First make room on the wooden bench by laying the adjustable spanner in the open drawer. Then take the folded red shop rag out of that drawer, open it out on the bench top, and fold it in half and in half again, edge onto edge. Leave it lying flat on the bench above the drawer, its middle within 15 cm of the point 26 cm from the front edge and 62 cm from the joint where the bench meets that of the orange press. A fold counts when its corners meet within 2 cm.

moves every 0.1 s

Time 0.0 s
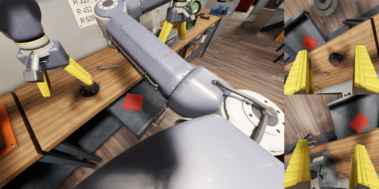C552 R544572404500600500408500461110e476532354 L434572315500600500408500461110e364523266

hold
hold
R502500500500500499500
R505500500500500498500
R508499500500500497500
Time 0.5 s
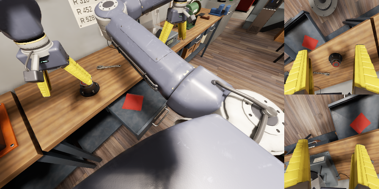C552 R545572404502600500408502461110e476532354 L434572315500600500408500461110e364523266

R511498500500500496500
R514497499500499494500e503511505
R517497499500499493500e504515506
R520497499499500492500e505516506
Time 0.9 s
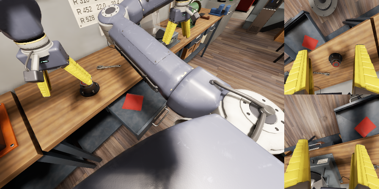C552 R552571404510599500409509460110e478536356 L434572315500600500408500461110e364523266

R522495498499500490500e505516507
R525493498499499489500e506520507
R526491497499498488500e507522507
R527490497498498486500e507524507
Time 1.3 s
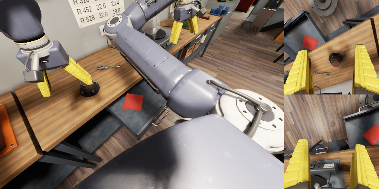C552 R562568403526596498412523459110e480544359 L434572315500600500408500461110e364523266

R527488496498498485500e508526507
R527485496498498483500e510529507
R528482495497498482500e511531507
R525479495496498481500e513532507
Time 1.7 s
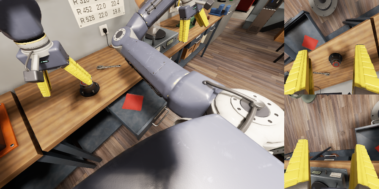C552 R573561401549587496421542455110e484555362 L434572315500600500408500461110e364523266

R523476494495498480500e514534506
R520474494494497478500e515536505
R516471495493497477500e516538503
R510469495493497476500e518539502
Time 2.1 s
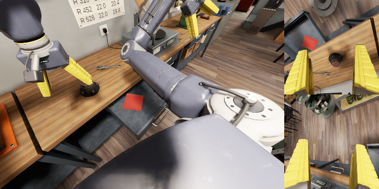C552 R581549398574567491440560447110e491570364 L434572315500600500408500461110e364523266

R504468496492496475500e520541501
R498467496490496474500e522542500
R491467498489497473500e525542498
R484468499489497472500e526543496
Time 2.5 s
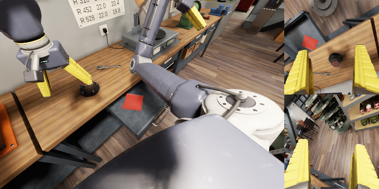C552 R579535397593534488467569435110e499586364 L434572315500600500408500461110e364523266

R476470500488497471500e528542495
R468472502486497471500e531540494
R461476505485497471500e534536494
R457479508485499472500e536531496
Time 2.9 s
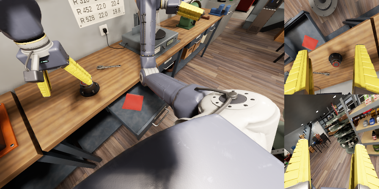C552 R567525398599496490495563422110e511603361 L434572315500600500408500461110e364523266

R454483511484501472500e539523499
R453487513482503473500e542516502
R455492516481506474500e545509505
R458497518481510475500e547501508
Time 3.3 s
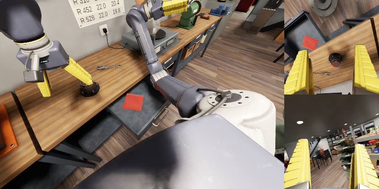C552 R547520404590457493512539409110e528610362 L434572315500600500408500461110e364523266

R462503520482514475500e549495509
R467509521482516475500e550492509
R472515522483519475500e551489508
R476521521485522475500e549487506
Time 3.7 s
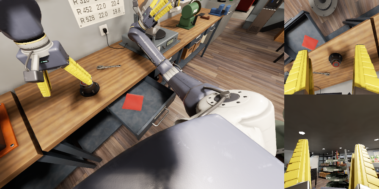C552 R531524413563423490495509401110e548607365 L434572315500600500408500461110e364523266

R477523516488524474500e546485505
R471520506494526471500e541483505
R456515491503527468500e532479506
R437511476512526466500e520477508
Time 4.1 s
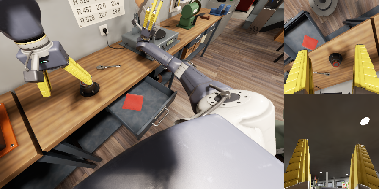C552 R515533414519405477462514408110e564600367 L434572315500600500408500461110e364523266

R424510463520522467500e508477509
R422514456526518470500e499478510
R424520454529515473500e494479510
R429527456530513476500e492480510
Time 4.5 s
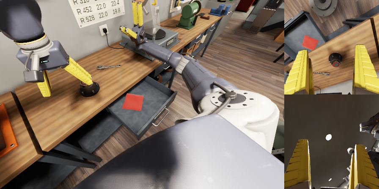C552 R483540396472420446457560433110e564592370 L434572315500600500408500461110e364523266

R434533460531512478500e491479509
R441539466533512480500
R447544472534511481500
R454547480534510483500
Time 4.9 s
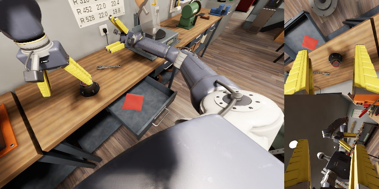C552 R459558383445461426471592474110e560585374 L434572315500600500408500461110e364523266

R461548487535509485500
R468549495535509487500
R473548502534508488500
R478546509533506489500
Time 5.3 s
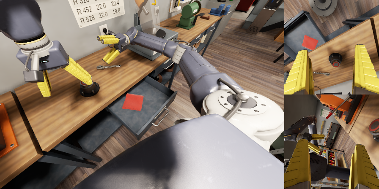C552 R446579382433509426488597523110e557578376 L434572315500600500408500461110e364523266

R483542514532505490500
R487538518531504491500
R490534522530503492500
R492529525529502492500
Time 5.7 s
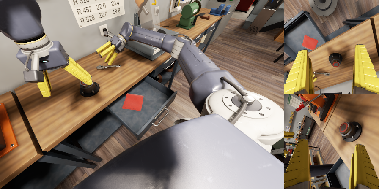C552 R441595390434547442501579562110e553571378 L434572315500600500408500461110e364523266

R494525527528502493500
R496520528526501494500
R497516529525501494500
R497512529523501495500
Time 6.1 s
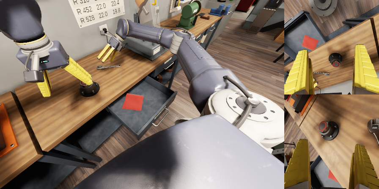C552 R440603402438570465508550586110e551564379 L434572315500600500408500461110e364523266

R498508528521500495500
R499506527520500496500
R499502525518500496500
R500501522516499497500
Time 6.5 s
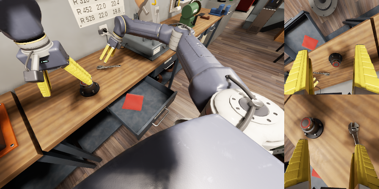C552 R439605413443581485509525596110e548559380 L434572315500600500408500461110e364523266

R500499520515499497500
R500499518513500497500
R500498516511500498500
R500498513509499498500
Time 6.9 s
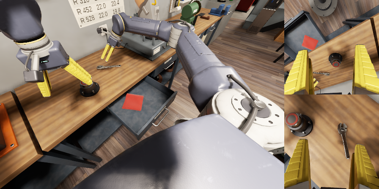C552 R439604420446584498509509599110e547556380 L434572315500600500408500461110e364523266

R500498510507499499500
R500498507505500499500
R500499505503500499500
hold
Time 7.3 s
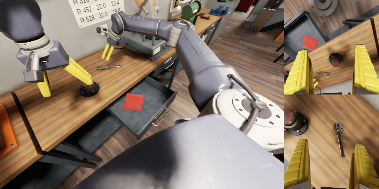C552 R439604423447585504508501600110e546554380 L434572315500600500408500461110e364523266

R500500500501500500500
R500500500
hold
hold
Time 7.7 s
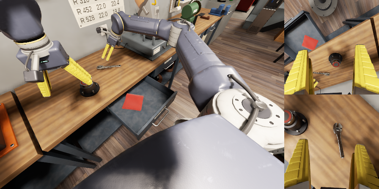C552 R439604423447585504508500600110e546554380 L434572315500600500408500461110e364523266

R493510504500499501460
R485522509500498501460
R477534514500497501460
R473539517500497501500
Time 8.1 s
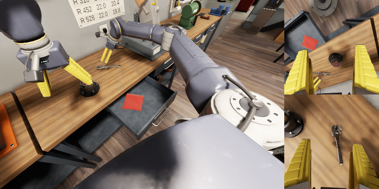C552 R432613428446584502504501600096e539559380 L434572315500600500408500461110e364523266

R471541518500497502460
R471540518501497502460
R477533515501497501472
R484523510501498501500
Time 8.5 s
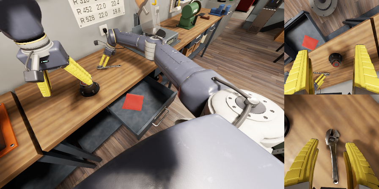C552 R422628434444583499499501600069e518569375 L434572315500600500408500461110e364523266

R492511506
hold
R500500501
hold
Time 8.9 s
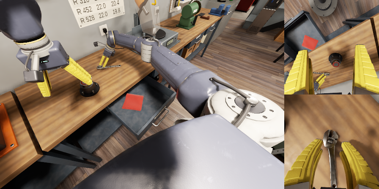C552 R421630435444583499499500600050e512570373 L434572315500600500408500461110e364523266

hold
hold
R498510500
R497520500
R497523500
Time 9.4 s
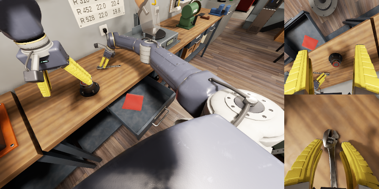C552 R420633435444583499499500600050e510572372 L434572315500600500408500461110e364523266

R498518500
R499510500
hold
hold
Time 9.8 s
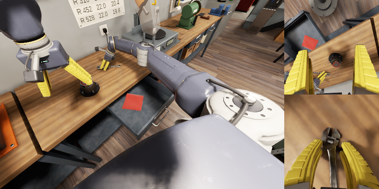C552 R419639435444583499499500600050e507575371 L434572315500600500408500461110e364523266

R501500500
hold
R500502500
R500503500
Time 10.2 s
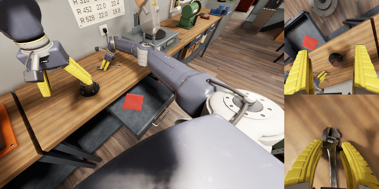C552 R420639435444583500499500600050e507575371 L434572315500600500408500461110e364523266

R500505500
R500505500
R500506500500500500497
R500506500500500500496
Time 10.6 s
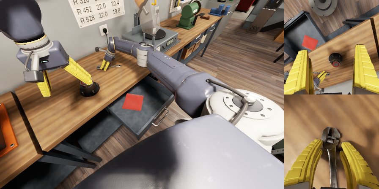C552 R419640435444583500499500600050e507575371 L434572315500600500408500461110e364523266

R500505500500500500508
hold
R500506500500500500490
hold
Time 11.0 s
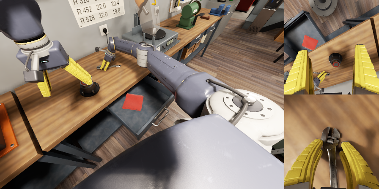C552 R419640436444583500499500600048e507575371 L434572315500600500408500461110e364523266

hold
hold
hold
hold
R500505500500500500510
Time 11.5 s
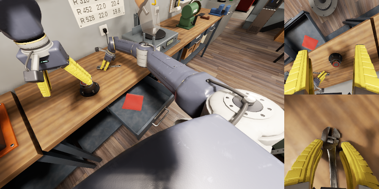C552 R419640436444583500499500600044e507575371 L434572315500600500408500461110e364523266

hold
R500505499500500500507
hold
hold
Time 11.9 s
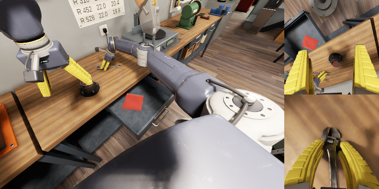C552 R419640435444583500499500600042e507575371 L434572315500600500408500461110e364523266

R500506499
hold
hold
R500507499499500500460
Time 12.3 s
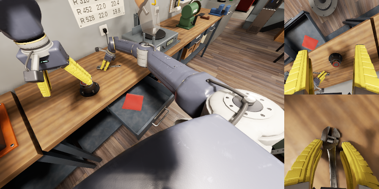C552 R420640436444583500499499600050e507575371 L434572315500600500408500461110e364523266

R500508499499500500490
R499509499500500500460
R499508498500500500490
R500508499500500500490
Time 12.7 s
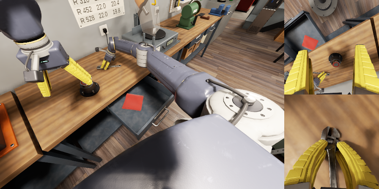C552 R419640436444583500499500600023e507575371 L434572315500600500408500461110e364523266

R500508499499500500490
R500508499500500500490
R499508499500500500490
R500508499500500500490
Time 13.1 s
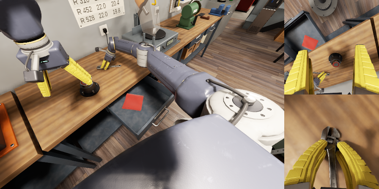C552 R419640436444583500499500600024e507575371 L434572315500600500408500461110e364523266

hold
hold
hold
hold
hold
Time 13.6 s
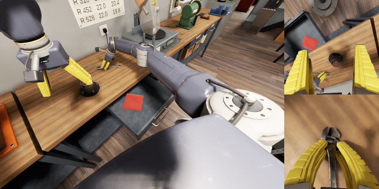C552 R420640436444583500499499600023e507575371 L434572315500600500408500461110e364523266

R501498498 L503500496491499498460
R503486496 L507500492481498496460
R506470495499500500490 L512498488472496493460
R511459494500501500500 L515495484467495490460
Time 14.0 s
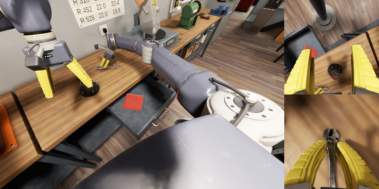C552 R421632434444583500500500600026e514573373 L438572311508595471409494458093e367523271

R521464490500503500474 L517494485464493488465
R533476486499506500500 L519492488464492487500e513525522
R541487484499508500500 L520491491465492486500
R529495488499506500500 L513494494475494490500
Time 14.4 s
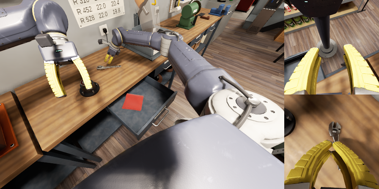C552 R435623428444583506509499600000e537566379 L445568306529566431413489453064e373532279

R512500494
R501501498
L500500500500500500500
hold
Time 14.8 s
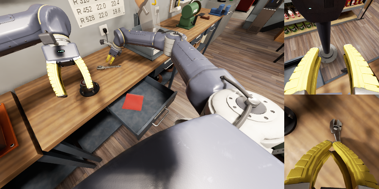C552 R436623427444583505510500600000e542566379 L446568306531562428413488452064e374535281

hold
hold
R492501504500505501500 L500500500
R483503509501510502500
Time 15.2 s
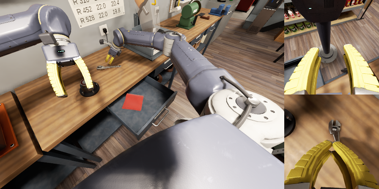C552 R434623429444582508514500599000e541566379 L446568306531562428413488452064e374535281

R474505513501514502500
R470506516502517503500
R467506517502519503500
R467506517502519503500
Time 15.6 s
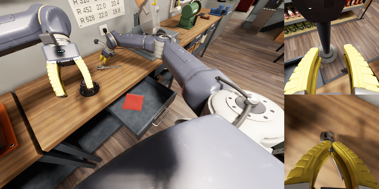C552 R423625434444580521535500594000e529568378 L446568306531563428413488452064e374535281

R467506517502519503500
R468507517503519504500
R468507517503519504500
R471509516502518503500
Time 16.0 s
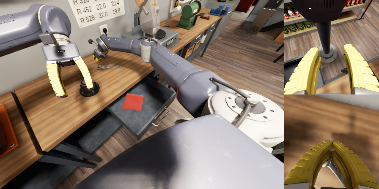C552 R408628442449577539561500580000e512570373 L446568306530563428413488452064e374535281

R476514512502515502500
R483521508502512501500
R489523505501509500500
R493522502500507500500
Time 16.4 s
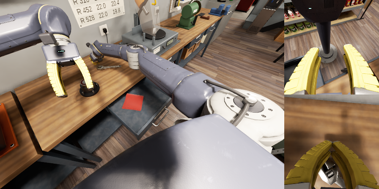C552 R401636445455576547572500569000e496574366 L446568306530563428413488452064e374535281

R502514494500505499500
R511506487499503498500
R518500483499502498500
R519500480498502498500
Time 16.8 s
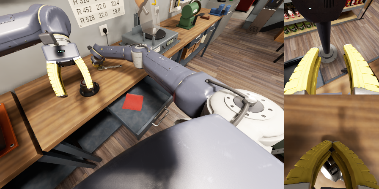C552 R406639440458577548575500566000e501575368 L446568306531563428413488452064e374535281

R519501479497502498500
R519501479497502498500
R520501480496502497500
R520501481496502497500
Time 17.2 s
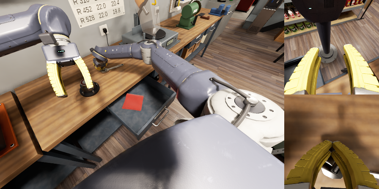C552 R413639432462580547577500563000e513572373 L446568306531562428413488452064e374535281

R519500481495502497500
R519501481495502496500
R518501483496501496500
R515499486496501497540
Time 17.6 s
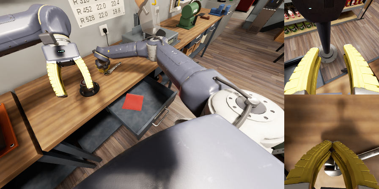C552 R421639423467584543579500561000e521569376 L446568306531562428413488452064e374535281

R508488494497504498540
R502477500499507499540
R501477503500511500540
R506486503499515500540
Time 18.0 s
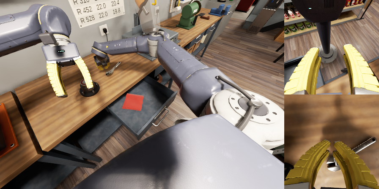C552 R423632423473585545586500551014e521564377 L446568306531563428413488452064e374535281

R509493503499517499540
R511496502500518499500
R512498502500519500500
R512500502500519500500
